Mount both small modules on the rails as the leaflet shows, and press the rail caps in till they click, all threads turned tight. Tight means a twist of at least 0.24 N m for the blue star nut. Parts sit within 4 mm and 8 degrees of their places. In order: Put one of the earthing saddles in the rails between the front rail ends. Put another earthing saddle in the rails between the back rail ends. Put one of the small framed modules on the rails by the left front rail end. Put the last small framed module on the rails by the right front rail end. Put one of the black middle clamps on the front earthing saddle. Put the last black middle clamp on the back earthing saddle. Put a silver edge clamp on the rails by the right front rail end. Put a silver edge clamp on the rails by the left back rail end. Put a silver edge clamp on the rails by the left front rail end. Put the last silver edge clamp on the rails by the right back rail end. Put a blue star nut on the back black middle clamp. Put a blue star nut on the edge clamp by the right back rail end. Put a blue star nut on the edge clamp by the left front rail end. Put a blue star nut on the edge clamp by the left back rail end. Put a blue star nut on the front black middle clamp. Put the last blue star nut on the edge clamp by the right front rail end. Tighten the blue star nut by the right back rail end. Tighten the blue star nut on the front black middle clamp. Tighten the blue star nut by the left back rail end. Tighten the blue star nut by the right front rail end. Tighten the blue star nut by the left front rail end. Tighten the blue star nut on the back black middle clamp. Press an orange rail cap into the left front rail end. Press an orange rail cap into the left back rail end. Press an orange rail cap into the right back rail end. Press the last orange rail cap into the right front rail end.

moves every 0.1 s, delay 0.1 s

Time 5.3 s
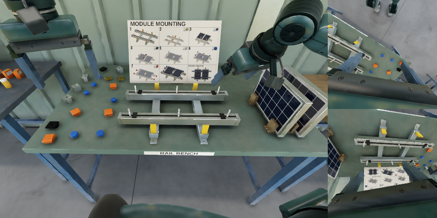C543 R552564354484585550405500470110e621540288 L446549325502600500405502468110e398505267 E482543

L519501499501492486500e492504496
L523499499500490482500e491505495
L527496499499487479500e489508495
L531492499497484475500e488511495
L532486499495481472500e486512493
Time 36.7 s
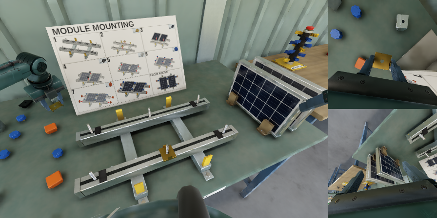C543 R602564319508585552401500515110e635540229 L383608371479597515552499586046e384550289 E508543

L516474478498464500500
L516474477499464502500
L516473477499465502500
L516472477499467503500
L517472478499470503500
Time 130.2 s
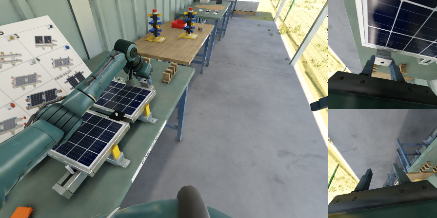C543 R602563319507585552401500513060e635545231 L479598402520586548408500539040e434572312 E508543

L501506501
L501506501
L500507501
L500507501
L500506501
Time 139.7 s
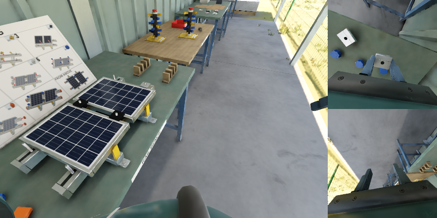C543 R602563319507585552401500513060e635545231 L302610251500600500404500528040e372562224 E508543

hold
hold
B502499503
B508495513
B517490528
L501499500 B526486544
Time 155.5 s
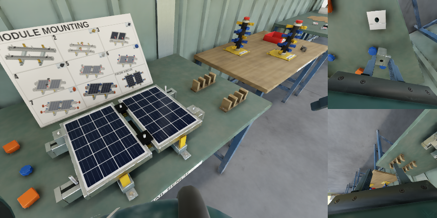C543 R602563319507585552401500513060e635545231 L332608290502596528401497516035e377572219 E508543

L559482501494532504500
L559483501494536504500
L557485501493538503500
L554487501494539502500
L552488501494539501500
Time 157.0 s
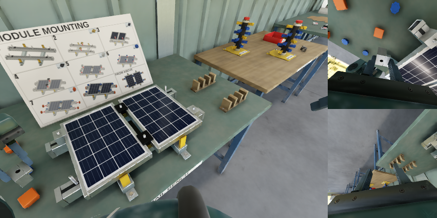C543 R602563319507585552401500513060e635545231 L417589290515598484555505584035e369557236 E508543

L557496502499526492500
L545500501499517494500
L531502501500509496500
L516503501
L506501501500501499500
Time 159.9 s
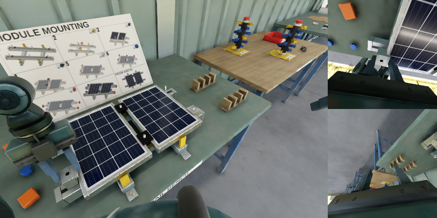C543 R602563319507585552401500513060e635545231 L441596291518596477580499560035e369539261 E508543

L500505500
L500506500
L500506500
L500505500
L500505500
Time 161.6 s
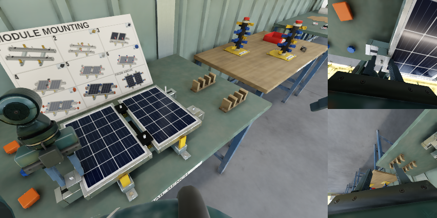C543 R602564319507585552401500513060e635545231 L441602291518596477580499560035e369538262 E508543

hold
hold
hold
hold
hold
L497487500
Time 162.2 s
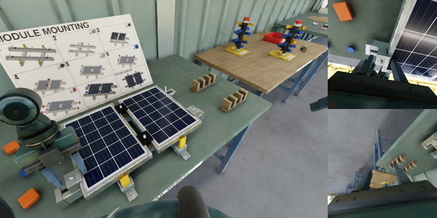C543 R602564319507585552401500513060e635545231 L441602291518596477580499560050e369538262 E508543

L490475500500499500506
L473472497
L454477492500498501500
L442487488500493501500
L438496486500487501500e510549443
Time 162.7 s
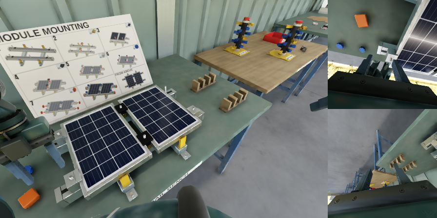C543 R602564319507585552401500513060e635545231 L427591289518596478578499562056e368550249 E508543

L437502485500482502500e512530444
L436504484500480503500e511510446
L436506484500478503500e511500452
L435507485500477502500e511499461
L436508485500476502500e511501471
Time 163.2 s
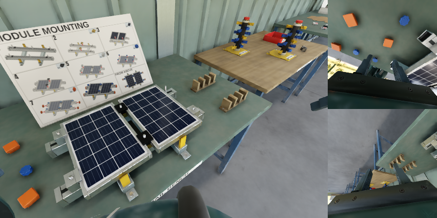C543 R602563319507585552401500513060e635545232 L395592282523596486553500585056e374564221 E508543

L436509485500475501500e510503478
L436510485500475501500e507502485
L436511485500476500500e504500492
L437512485500477500500
L437513486499478500500e498501506
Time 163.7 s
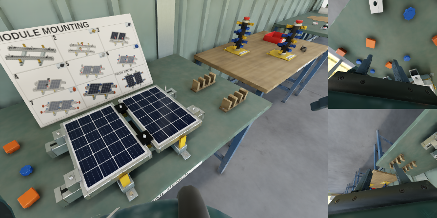C543 R602563319507585552401500513060e635545232 L362596274527596498512499599056e378565211 E508543

L439515486499481500500
L443516487499485499500
L456516489499490500500
L470515492499494501500
L484510496
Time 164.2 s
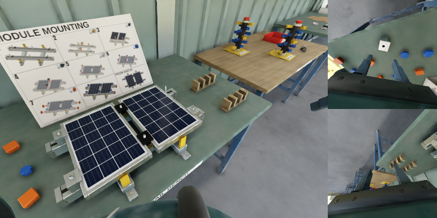C543 R602563319507585552401500513060e635545231 L335604267530595504485500599056e375564216 E508543

hold
hold
hold
L501508500501500500500
L502517501
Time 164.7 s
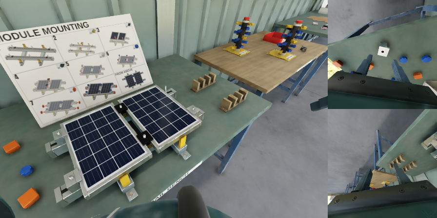C543 R602563319507585552401500513060e635545231 L332606267529596504484500599056e374563218 E508543

L504523501500501500500
L504525502500501500500
L504522501
L502517501
L501510500
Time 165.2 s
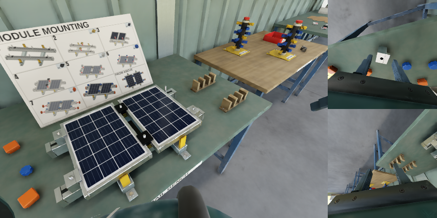C543 R602563319507585552401500513060e635545231 L334617268529596505485500599056e376567217 E508543

L501505500
hold
hold
hold
L500500500500500500460
L500500500500500500460
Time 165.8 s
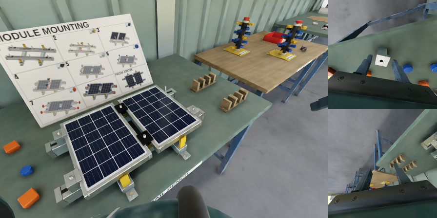C543 R602563319507585552401500513060e635545231 L335619268529596505484500599056e376568217 E508543

L500500500500500500460
L500500500500500500460
L500500500500500500464
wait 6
L500500499
hold
hold
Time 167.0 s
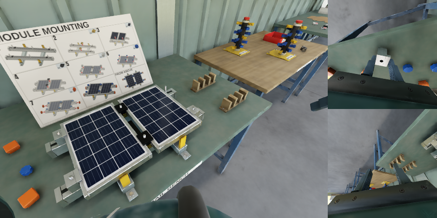C543 R602563319507585552401500513060e635545231 L335619268529596505484500599035e376568217 E508543

hold
L499492500
L498484500
L498475500
L497472500
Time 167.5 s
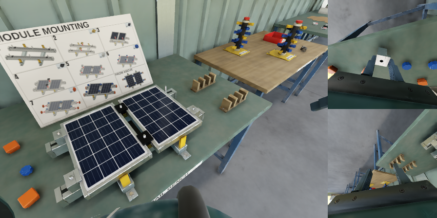C543 R602563319507585552401500513060e635545231 L334615267529596505484500599035e376567217 E508543

L497475500
L498482500
L500491500
L500497500
hold
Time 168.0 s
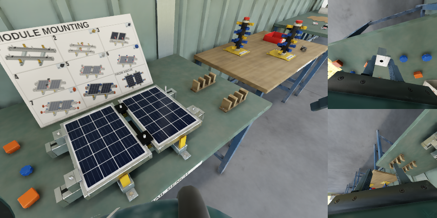C543 R602563319507585552401500513060e635545231 L333606267529596505485500599035e375564217 E508543

hold
B501499499
B505495489
B512487472
B519480458
B521478455
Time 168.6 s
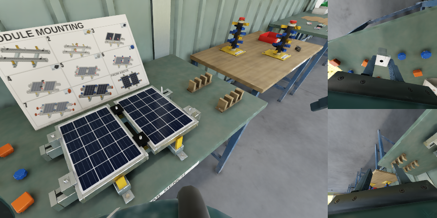C543 R602563319507585552401500513060e636545232 L333606267529595505484500599035e375564218 E508543

B517483464
B509492481
B507495485
B513490474
B521483459
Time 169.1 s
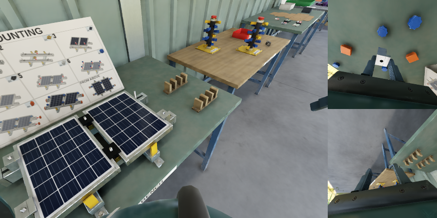C543 R602563319507585552401500513060e635545232 L333606267529596505484500599035e375564218 E508543

B524482455
B519486466
B508494484
hold
hold
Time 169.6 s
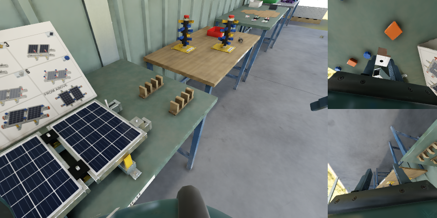C543 R602564319507585552401500513060e635545231 L333606267529596504485500599035e374564217 E508543

hold
hold
hold
hold
L510497508
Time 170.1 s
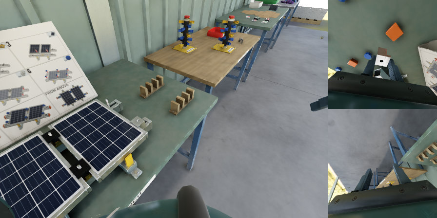C543 R602563319507585552401500513060e635545231 L333606267529596505484500599035e375564217 E508543

L522492518
L534484526500499500500
L541476529499497500500
L544470530498490502500
L545468530496482503500e498500505
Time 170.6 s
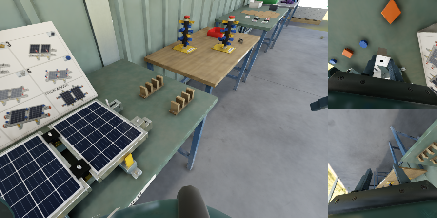C543 R602563319507585552401500513060e635545232 L346600277528596505483500598035e376567217 E508543

L545469531496476503500e496497509
L545472534496472504500e494496515
L546477537496469505500e492493521
L546482540496467505500e489487526
L546486542497465504500e488481531
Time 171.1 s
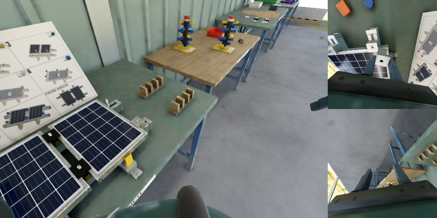C543 R602563319507585552401500513060e635545232 L369585293518598508443504582035e373565223 E508543

L545490543498464504500e488475534
L545493544499463504500
L545496545500462504500
L545497546502461504500
L543499546503461504500
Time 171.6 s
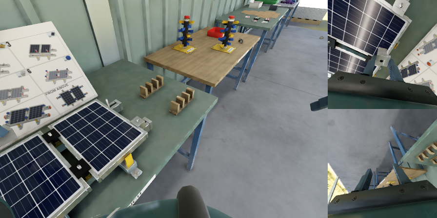C543 R602563319507585552401500513060e635545232 L393581315504599511405501531035e368552242 E508543

L543501547504462504500
L542502547505463503500e519447560
L543504548506465503500
L541504548507466503500
L542507547507468502500e547455557
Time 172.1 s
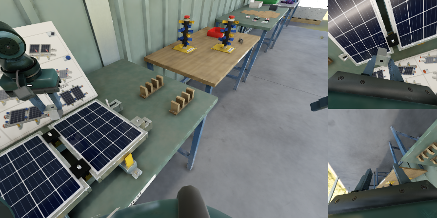C543 R602563319507585552401500513060e635545232 L415581339489598515406495466035e374527272 E508543

L542508548508471501500e553463553
L540509548508475501500
L538511544507479501500
L531512535505486501500
L522510524503493500500
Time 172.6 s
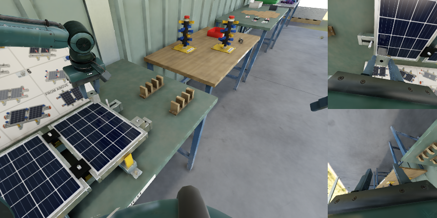C543 R602564319507585552401500513060e635545231 L436586362478596517433498426035e400512299 E508543

L511506513
hold
hold
hold
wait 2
L500501500
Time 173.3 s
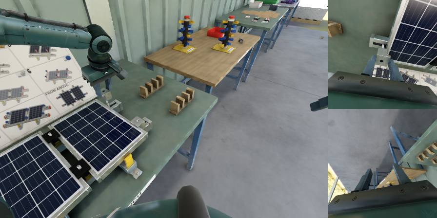C543 R602563319507585552401500513060e635545231 L442589369477596518438500422035e408513305 E508543

L500502500
L500503500501499500500
L500504501
L500505500
L500505500
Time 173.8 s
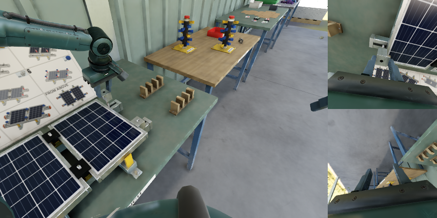C543 R602563319507585552401500513060e635545231 L442591369477595519439501421035e408514305 E508543

L500505500
L500505500
L500505500
L500506500
L500506500
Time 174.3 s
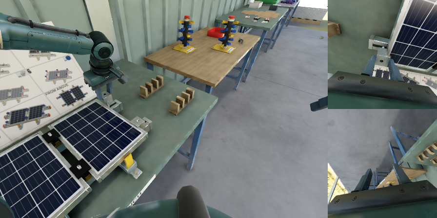C543 R602563319507585552401500513060e635545231 L442594369477595519439501421035e408515306 E508543

L500505500
L500505500
L500505500
L500505500
L500505500
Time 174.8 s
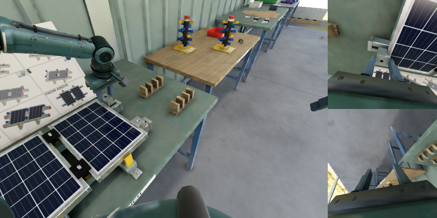C543 R602563319507585552401500513060e635545231 L442597369477595519439501421035e409516306 E508543

L500506500
L500506500
L500505500
L500505500
L500505500
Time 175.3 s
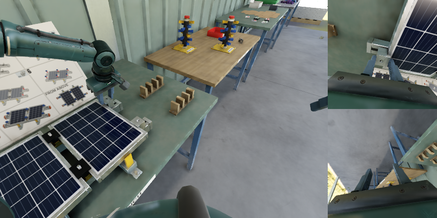C543 R602563319507585552401500513060e635545231 L442600369477595519439501421035e409517307 E508543

L500505500
L501505500
L501505500
hold
L500502500
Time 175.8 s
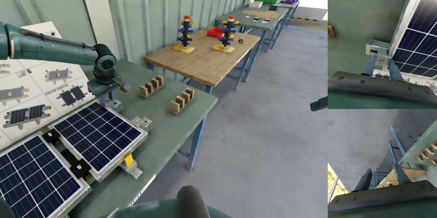C543 R602563319507585552401500513060e635545232 L442602369477595519439501421035e410518308 E508543

hold
hold
L500500500
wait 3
L500501500500500500515
hold
L500501500
L500501500
